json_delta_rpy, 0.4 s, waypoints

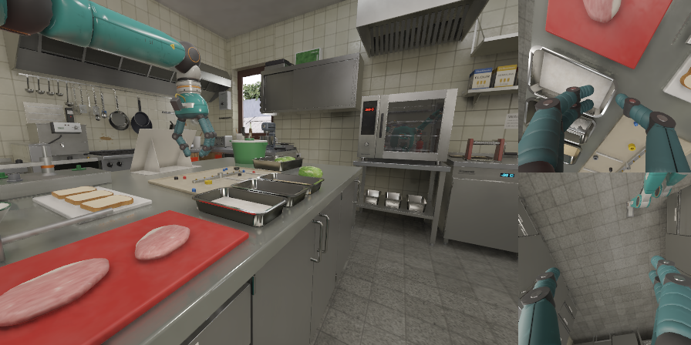R 384 -457 444, 0 0 -100, 0 100 0, 126, tips 0 -75 146, 12 74 147, -12 74 147. L 459 597 185, 5 -1 -100, -54 84 -4, 31, tips 0 25 146, 12 -23 147, -12 -23 147. Base. Head 45 10. Camera 173 65 227, 70 70 -17, 71 -71 0

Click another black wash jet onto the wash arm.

{"right": {"position": {"x": 1.1, "y": 0.4, "z": -0.3}, "rotation": {"roll": 0.0, "pitch": 0.1, "yaw": 0.0}}, "left": {"position": {"x": 0.9, "y": 0.3, "z": -0.7}, "rotation": {"roll": 0.0, "pitch": 0.1, "yaw": 0.0}, "thumb": {"thumb_x": 0.0, "thumb_y": 0.1, "thumb_z": 0.1}, "index": {"index_x": 0.0, "index_y": -0.2, "index_z": 0.0}, "middle": {"middle_x": 0.0, "middle_y": -0.7, "middle_z": 0.1}}, "base": {"forward": 112.6, "left": -3.8, "turn_left": 3.6}}
